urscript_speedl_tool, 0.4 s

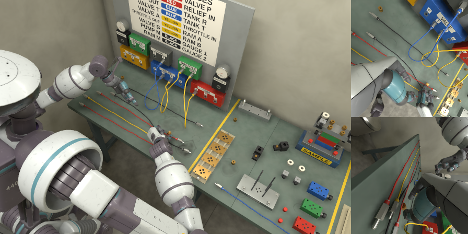R -33 1228 796, 50 64 59, -77 1 64, 20, tips 22 30 153, 23 86 155, 9 54 93. L -194 1100 904, 66 40 -63, 5 -87 -50, 17, tips 21 -32 153, 23 -86 156, 8 -54 93. Base. Camera 2067, 1 80 59, 100 -2 0

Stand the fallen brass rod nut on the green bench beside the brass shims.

speedl(in_tool([-0.002, 0.000, 0.010, 0.00, 0.00, 0.00]), a=5) # right
rq_move(213) # right
set_thumb([0.000, 0.000, 0.000]) # right
set_index([0.000, 0.000, 0.000]) # right
set_middle([0.000, 0.000, 0.000]) # right
speedl(in_tool([0.000, 0.000, 0.000, 0.00, 0.00, 0.00]), a=5) # left
rq_move(219) # left
set_thumb([0.000, 0.000, 0.000]) # left
set_index([0.000, 0.000, 0.000]) # left
set_middle([0.000, 0.000, 0.000]) # left
set_base([0.000, 0.000, 0.000])
